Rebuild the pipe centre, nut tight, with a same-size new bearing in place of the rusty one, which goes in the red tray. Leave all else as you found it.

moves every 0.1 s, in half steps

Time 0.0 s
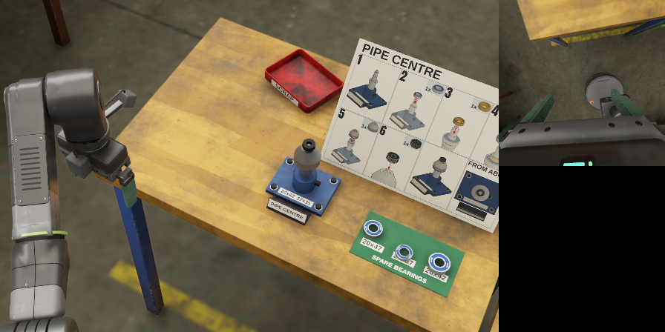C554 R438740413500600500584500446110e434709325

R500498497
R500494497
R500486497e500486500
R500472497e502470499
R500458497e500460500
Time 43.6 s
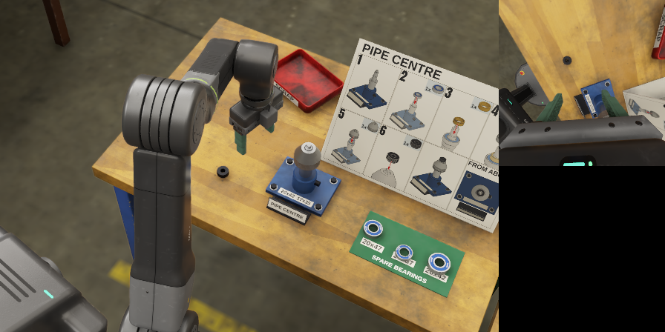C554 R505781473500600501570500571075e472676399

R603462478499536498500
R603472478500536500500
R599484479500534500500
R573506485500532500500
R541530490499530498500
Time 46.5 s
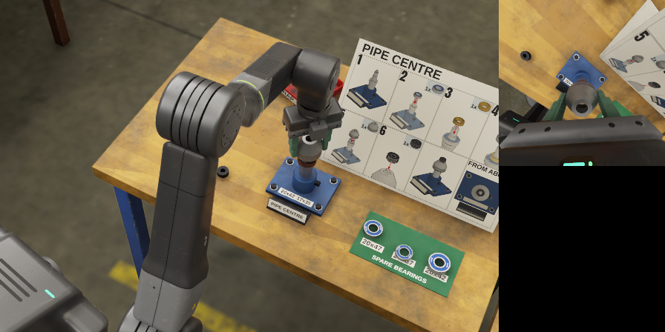C554 R533781467500600500596500528058e483679402

R497436500
R489444512
R478464531
R462490554
R450508572
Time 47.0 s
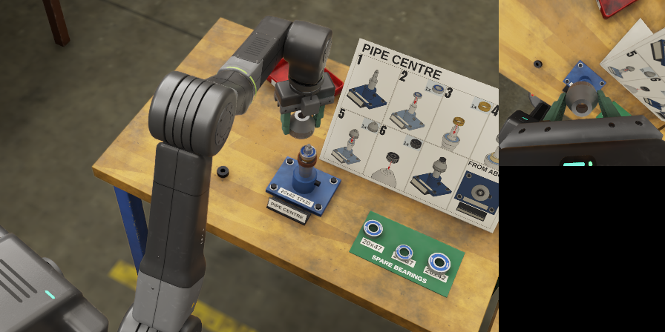C554 R527772476500600500596500528058e480678402

R445524578
R447536574
R452550568
R460562559
R468576547
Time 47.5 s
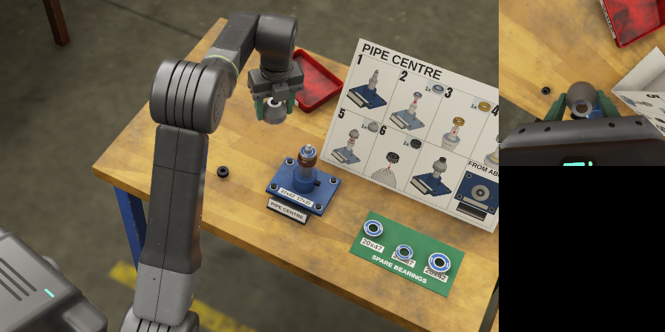C554 R514786495500600500596500528058e478686418

R475586533
R484592521
R489592512
R495584504
R499570498
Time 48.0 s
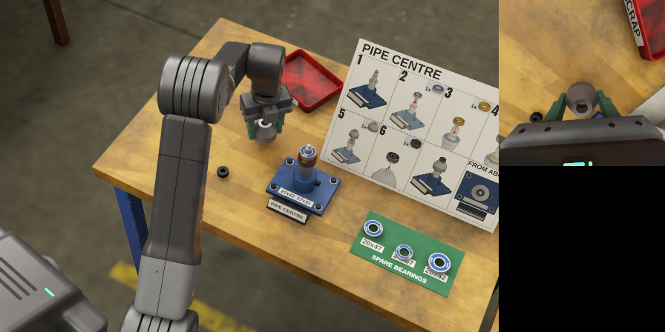C554 R511811500500600500596500528058e478697431

R502544496
R502524496500500500517
R500510497
hold
hold
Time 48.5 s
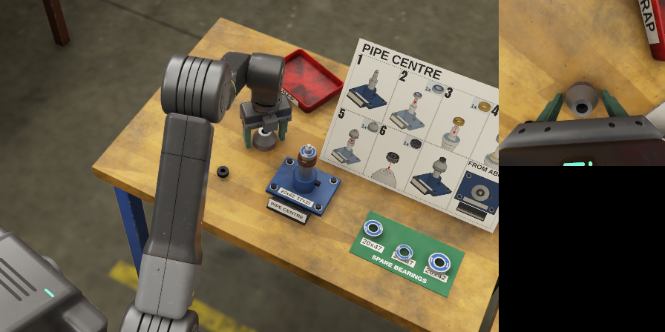C554 R511816500500600500596500528075e479700434

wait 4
R502498499
hold
hold
hold
R500490497
R500478497500500500478
